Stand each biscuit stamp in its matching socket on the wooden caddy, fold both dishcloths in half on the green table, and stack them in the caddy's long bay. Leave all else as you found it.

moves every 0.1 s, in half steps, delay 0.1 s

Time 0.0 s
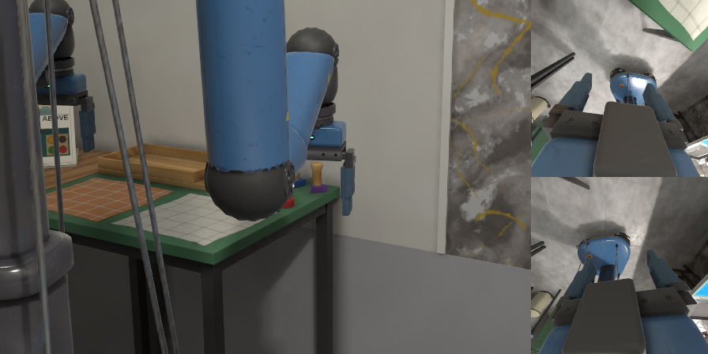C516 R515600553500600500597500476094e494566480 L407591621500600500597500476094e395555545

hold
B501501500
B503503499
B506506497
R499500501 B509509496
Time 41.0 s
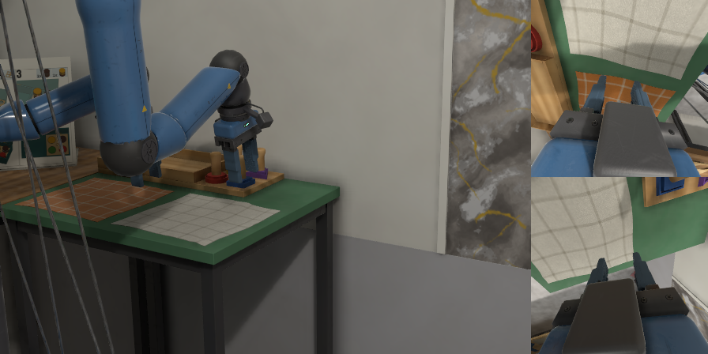C516 R486623672509599514559483579047e436587599 L436627691507599512442513420047e359586662

R488534428487500507500 L533510482493502504500
R492534455486500508500 L523518489490502507500
R497532477486500508500 L511524497486500508500
R499526493486500508500 L503524500486500508500
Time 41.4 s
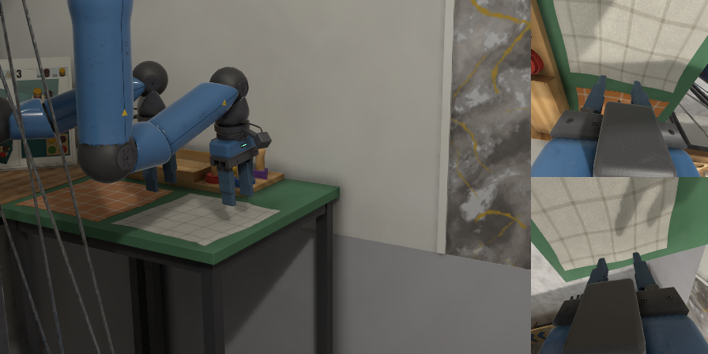C516 R483631658502600504559495580047e433587595 L443631688502600504441504420047e366585664

R500512500 L500514500
R500502500
R499500499499500501500
hold
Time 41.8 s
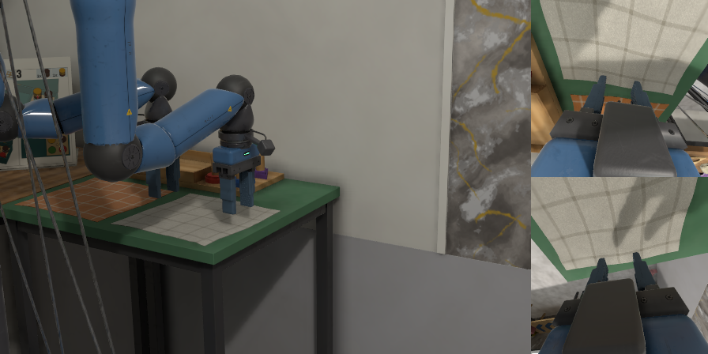C516 R484633658500600501559500580047e434587597 L443633688500600500440500420047e367584665

hold
R499514499501502499500 L501516501
R499528496500504497500 L501530501497502500500
R499530496 L500532500
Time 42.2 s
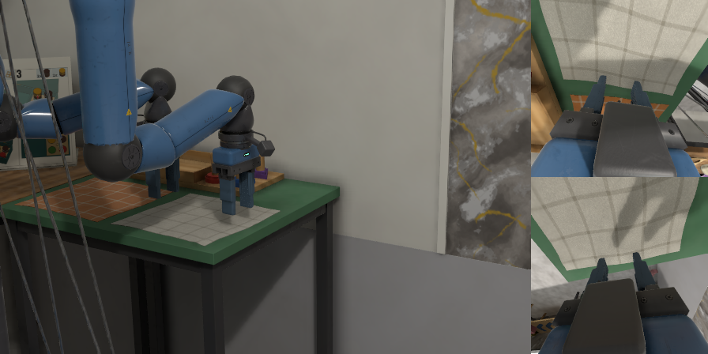C516 R483635658500600500560500580047e433587596 L443635688500600500440500420047e367584665

R497526497 L500526500500502500500
R499522499 L499522499
R500518500500500500488 L499518499500500500488
R501510499 L501512499
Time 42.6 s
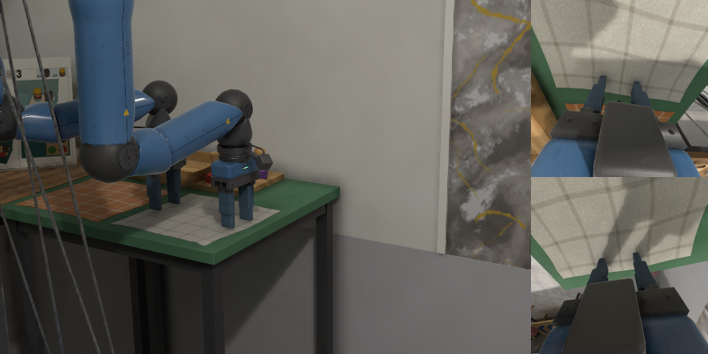C516 R483641657500600500561500579047e433587595 L443641688500600500439500421047e367584665

R501504499500500500490 L501506499500500500490
R503504500500500500490
R504504501501500501490 L503506497
R503504500501500501490
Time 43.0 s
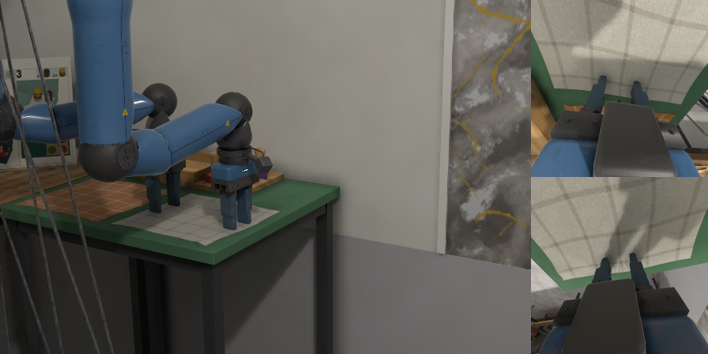C516 R483641657500600500561500579036e433587595 L443641688500600500439500420047e367584665

R501504501500500500490 L501506499
R501504501500500500490 L500506500499500499490
R500504503500500500490 L499506501499500499490
R500504503500500500490 L499506501499500501490
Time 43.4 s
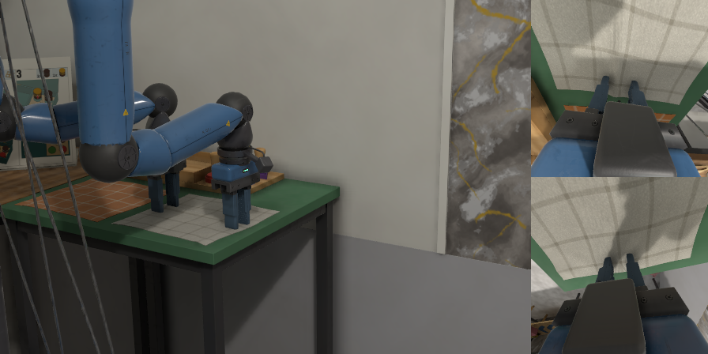C516 R483641657500600500561500579027e433587595 L443641688500600500439500421037e367584665

R501504501500500500490 L499506501499500501490
hold
R500504500500500500492 L499506499500500500490
R500504500501500501492 L499506499500500500490
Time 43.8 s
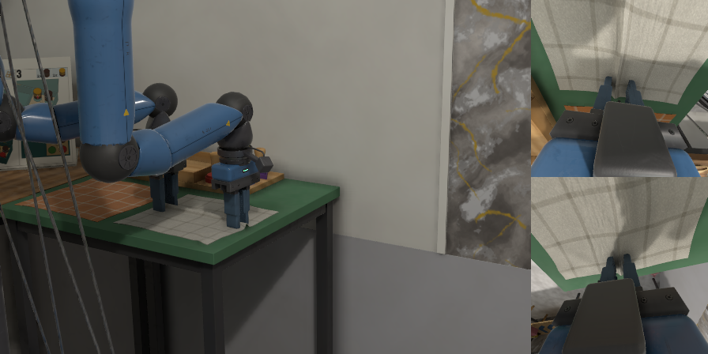C516 R483641657501600500561500579017e433587595 L443641688500600500439500421019e367584665

R500504500501500501492 L497506500499500501491
L497506500499500501491
R501504501500500500495 L499506501500500500495
L497506500500500500495
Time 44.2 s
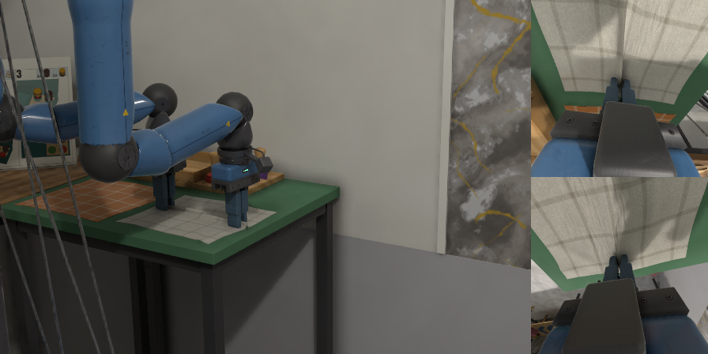C516 R483641657500600500561500579008e433587595 L443641688500600500439501421003e367584665

hold
hold
hold
hold
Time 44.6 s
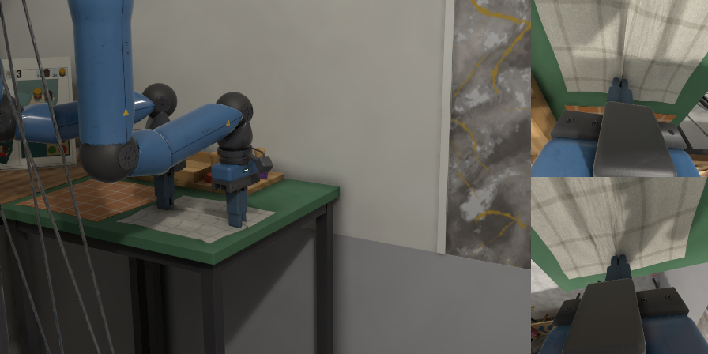C516 R483641657500600500561500579003e433587595 L443641688501600501439501421003e367584665

R501496501 L497496497
R500486500 L497486497
R497472497503500497500 L497472497501500499500
R493460490507500496500 L493460493506500494500
R487440481513500493500 L487440481511498492500
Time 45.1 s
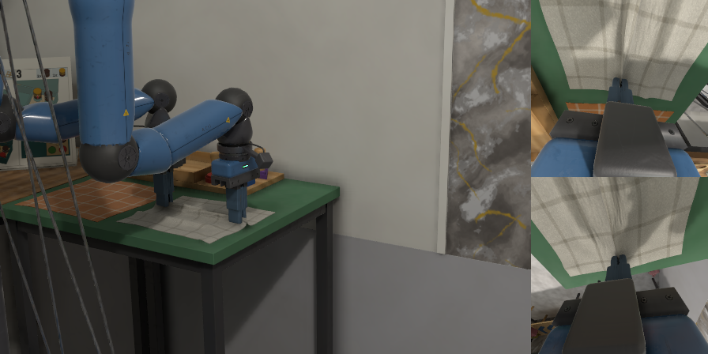C516 R483635656502600503561497579003e431587593 L443635687502600502439503421003e365585664

R483424474516498490500 L482424473516498490500
R480422469516496487500 L476422464518496490500
R479428467516494487500 L474426459517494489500
R479436467514492489500 L472436454514492489500
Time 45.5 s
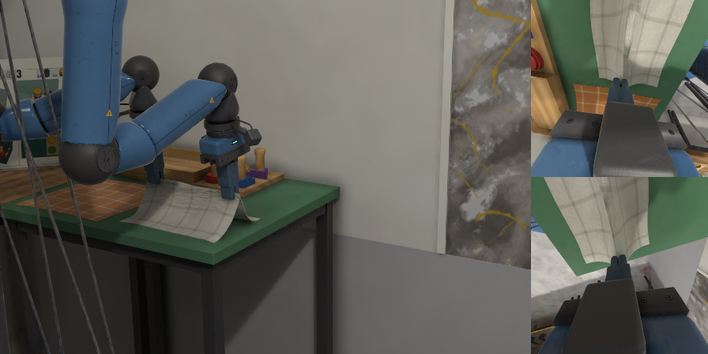C516 R479621651509599514559483579003e422584583 L439620681509599514442516420003e357586660

R482446470513492490500 L472446457511492492500
R490466484507492493500 L483466474509492494500
R503486503503494497500 L496486496
R518510527500498500500 L515510524499498501500
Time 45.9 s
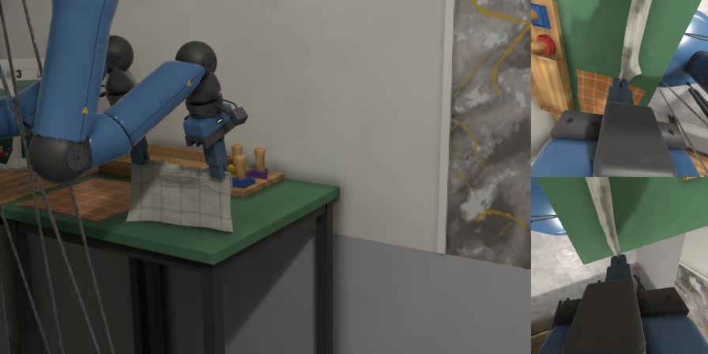C516 R476611646514596522552474581003e417582579 L434611674514596522448526419003e353587659

R531528548496500501500 L532528547496498501500
R539538560494500503500 L539540560494500503500
R542542563493500504500 L539542563493500504500
R538546558491500506500 L538546558491500506500
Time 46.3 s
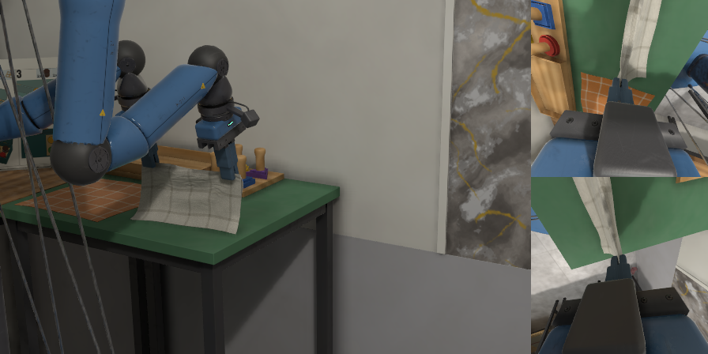C516 R483617657513597519553477582003e428586590 L441617684512597519448522418003e360586661

R533548554491500506500 L533550554491500506500
R531552548491500506500 L531552548490500507500
R529554544490500507500 L528554543489500506500
R526554541487500507500 L526554541489500506500
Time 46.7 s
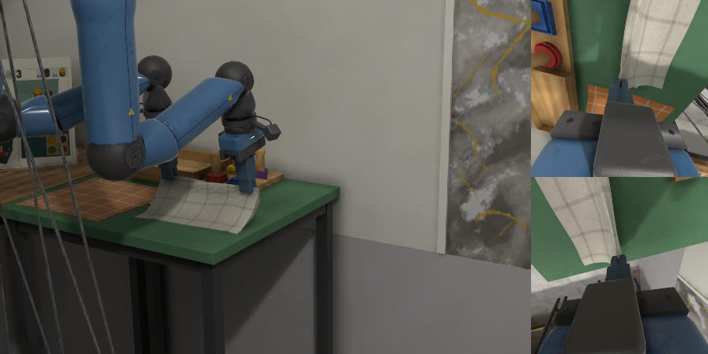C516 R491630670507599511554487583003e439587602 L449630697506599510447512416003e370584666

R524550538489500506500 L524552538490500507500
R520540531491500506500 L520540531491500506500
R515528521496500504500 L514528523494500503500
R507512510499500501500 L507514510
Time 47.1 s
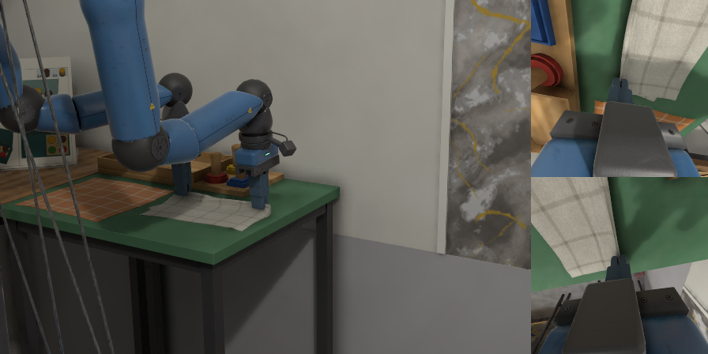C516 R496639677503600504554496584003e446586612 L453639704502600503447504415003e378580672

R500504500
L499500499500500500500
L499500499
R499502499500500500515 L500500500500500500515
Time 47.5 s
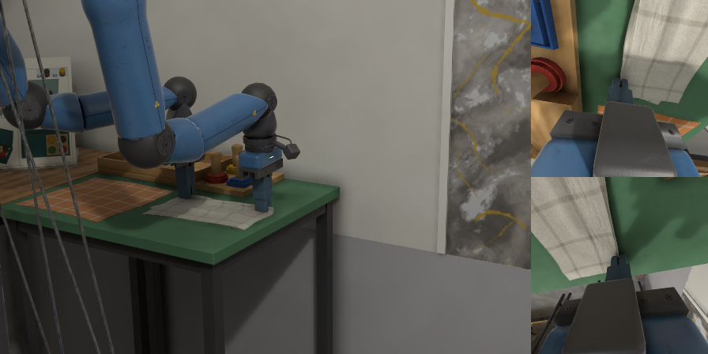C516 R496640677503600503554496584003e446586612 L453640704502600503447503415003e379580672

R499502499499500501500 L499500501
R499504499 L499500501500502500500
R500502500
L501498501
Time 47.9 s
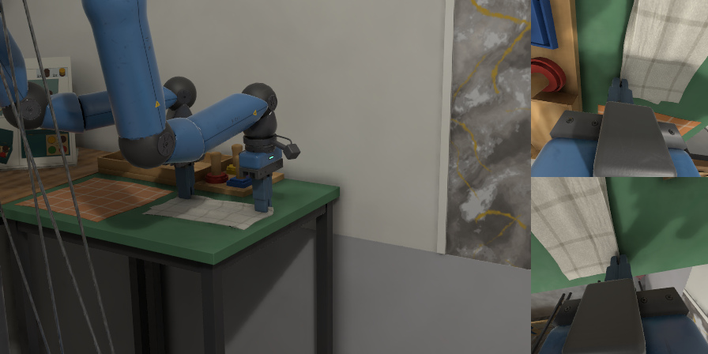C516 R496640677502600503554497584018e446586612 L453640705502600502446503416018e378580672

R503498503 L503496503
R501498504 L501498504
R504486507 L504488507503500500500
R508470514504500499500 L510472513506500497500
